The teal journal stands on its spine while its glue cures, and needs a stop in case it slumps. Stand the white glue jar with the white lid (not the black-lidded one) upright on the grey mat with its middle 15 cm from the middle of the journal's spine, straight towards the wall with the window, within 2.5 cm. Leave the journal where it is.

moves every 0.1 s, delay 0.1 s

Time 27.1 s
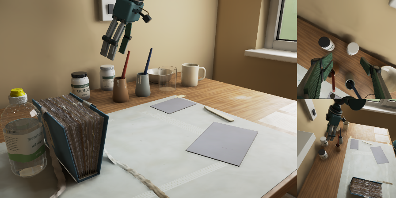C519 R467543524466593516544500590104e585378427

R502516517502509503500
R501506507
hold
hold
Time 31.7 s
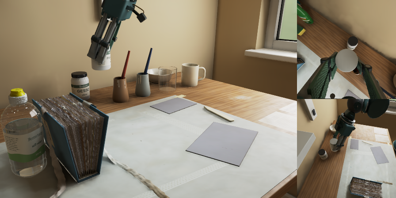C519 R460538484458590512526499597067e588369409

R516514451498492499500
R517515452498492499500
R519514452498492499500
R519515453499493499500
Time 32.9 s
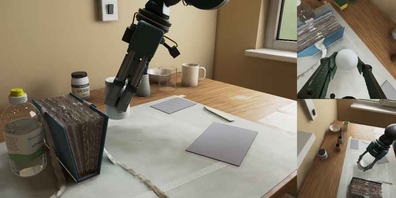C519 R481557422457590500497498600067e588364391

R505507488
R501502496
hold
hold
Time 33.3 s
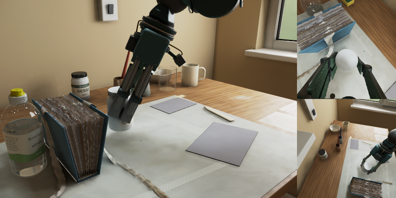C519 R483561415458591498495499600067e585365390

R500509500
R500518500
R500519500
R501514500
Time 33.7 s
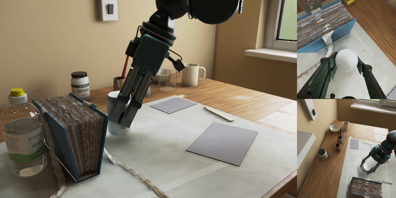C519 R483565415457590498495500600067e581368392

R500511500
R500509500
hold
R501500500
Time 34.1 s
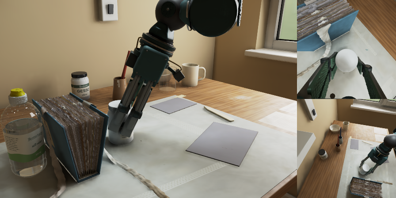C519 R483571415458591498495500600067e575372394

hold
hold
R499501500500500500529
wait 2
R500501500
hold
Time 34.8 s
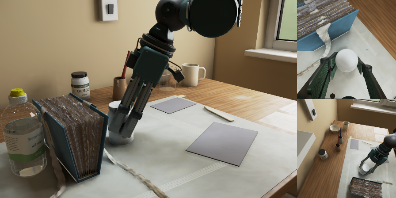C519 R483571415458591498495500600074e575372394

hold
R503493500
R508480500
R515467501
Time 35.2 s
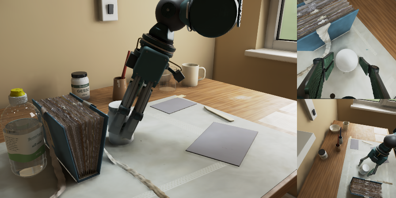C519 R483571415458591498495500600096e576371394

R519459501
R520454501
R520453501
R519457502
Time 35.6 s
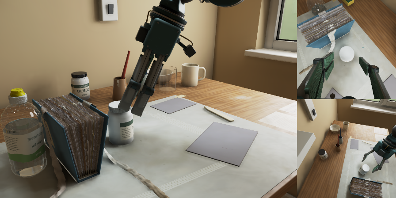C519 R491553416459591497494500600096e597359387

R517464501
R511476501
R505490500
hold
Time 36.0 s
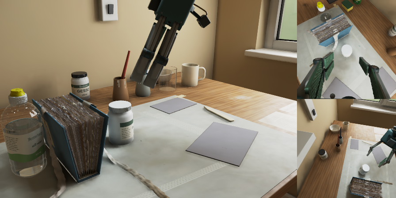C519 R498537416459591497494500600096e618351380

hold
hold
hold
hold
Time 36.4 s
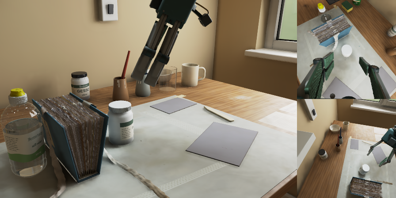C519 R498537416458591498495500600096e618351380

hold
hold
hold
hold
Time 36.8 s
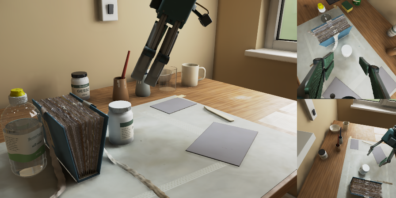C519 R498537416458591498495500600096e618351380

hold
hold
hold
hold
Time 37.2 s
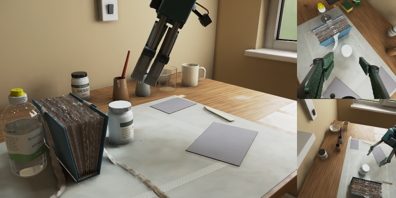C519 R498537416458591498495500600096e618351380

done
